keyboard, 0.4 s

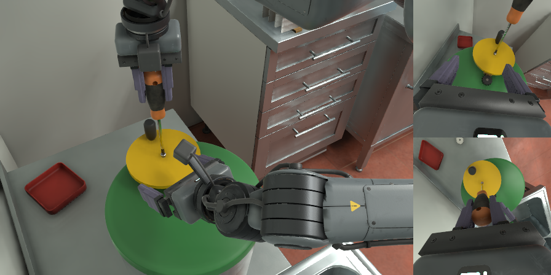R -88 465 530, 0 100 0, 99 0 11, 33. L -61 569 428, -54 52 66, 77 0 64, 94. Base. Camera 920, 0 74 67, 100 0 0

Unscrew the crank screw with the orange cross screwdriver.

R> d1 f5 s1 q31 x32
